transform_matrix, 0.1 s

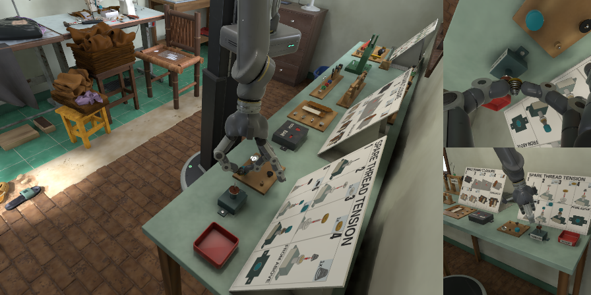R 474 -380 99, 24 -16 -96, 56 83 0, 15, tips 0 -23 158, 30 106 171, 0 16 160, -30 107 171. Camera 825 -748 603, -59 48 -65, 58 81 8
matrix: -0.794 0.559 0.239 0.474 0.535 0.829 -0.162 -0.380 -0.289 0.000 -0.957 0.099; gripper: 0.015; thumb: 0.000 -0.023 0.158; index: 0.030 0.106 0.171; middle: 0.000 0.016 0.160; ring: -0.030 0.107 0.171

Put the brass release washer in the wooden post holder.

matrix: -0.793 0.560 0.238 0.456 0.536 0.828 -0.162 -0.347 -0.288 -0.001 -0.958 0.084; gripper: 0.001; thumb: 0.000 -0.020 0.157; middle: 0.000 0.011 0.158; ring: -0.030 0.106 0.171
